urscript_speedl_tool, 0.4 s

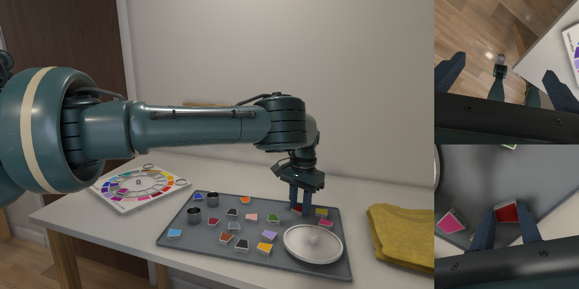R 223 429 701, 0 100 -1, -62 1 78, 30. L -614 229 836, 0 100 0, 100 0 3, 110. Base. Camera 450, -1 32 95, 100 2 0

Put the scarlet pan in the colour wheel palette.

speedl(in_tool([0.013, 0.022, -0.089, 0.00, 0.00, 0.16]), a=5) # right
rq_move(191) # right
speedl(in_tool([0.000, 0.000, 0.000, 0.00, 0.00, 0.00]), a=5) # left
rq_move(0) # left
set_base([0.000, 0.000, 0.000])
